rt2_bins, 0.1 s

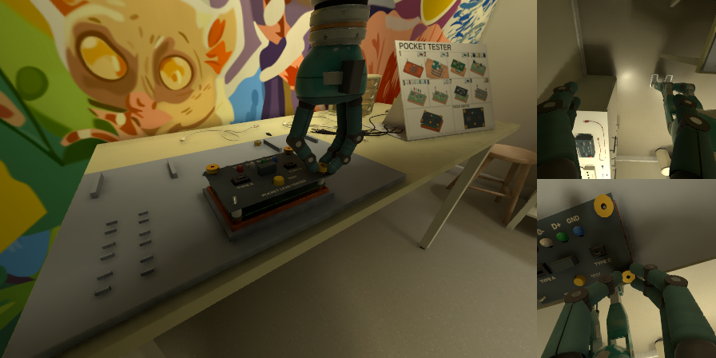R 358 -252 75, -1 -4 -100, -25 -97 4, 9, tips 0 -13 145, 12 12 146, -12 13 147. L 338 506 386, 0 0 -100, 0 -100 0, 126, tips 0 75 145, 12 -74 147, -12 -74 147. Base. Head -31 31. Camera 174 -47 203, 73 -44 -51, -52 -86 0

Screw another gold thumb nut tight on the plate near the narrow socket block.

0 128 127 128 128 129 82 255 128 128 128 128 128 128 128 128 128 128 128 128 128 128 128 0 128 128 128 128 128 128 128 128 128 128 128 128 128 128
